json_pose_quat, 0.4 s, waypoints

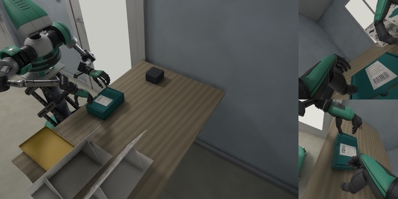R 516 -177 965, -11 -13 -99, 52 84 -16, 54, tips 15 12 124, 21 81 126, 4 82 125, -12 82 122, -28 85 109. L 546 31 966, 64 -2 -77, -77 9 -64, 53, tips 15 -3 124, 21 -70 125, 4 -71 125, -13 -71 122, -27 -73 110. Base. Camera 1357 -885 1931, -32 65 -69, 90 43 -1
{"right": {"position": [0.516, -0.177, 0.965], "rotation": [0.034, -0.271, -0.959, 0.076], "gripper": 0.054, "thumb": [0.015, 0.012, 0.124], "index": [0.021, 0.081, 0.126], "middle": [0.004, 0.082, 0.125], "ring": [-0.012, 0.082, 0.122], "little": [-0.028, 0.085, 0.109]}, "left": {"position": [0.546, 0.031, 0.966], "rotation": [0.242, -0.632, 0.697, -0.237], "gripper": 0.053, "thumb": [0.015, -0.003, 0.124], "index": [0.021, -0.070, 0.125], "middle": [0.004, -0.071, 0.125], "ring": [-0.013, -0.071, 0.122], "little": [-0.027, -0.073, 0.110]}, "base": [0.000, 0.000, 0.000]}

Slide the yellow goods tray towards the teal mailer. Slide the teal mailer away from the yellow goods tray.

{"right": {"position": [0.508, -0.283, 0.974], "rotation": [0.025, -0.383, -0.922, 0.050], "gripper": 0.065, "thumb": [0.015, 0.006, 0.124], "index": [0.021, 0.086, 0.126], "middle": [0.004, 0.087, 0.125], "ring": [-0.012, 0.087, 0.122], "little": [-0.028, 0.090, 0.109]}, "left": {"position": [0.549, -0.021, 0.979], "rotation": [0.228, -0.614, 0.731, -0.189], "gripper": 0.044, "thumb": [0.015, -0.015, 0.124], "index": [0.021, -0.073, 0.125], "middle": [0.004, -0.075, 0.125], "ring": [-0.013, -0.076, 0.122], "little": [-0.027, -0.078, 0.110]}}
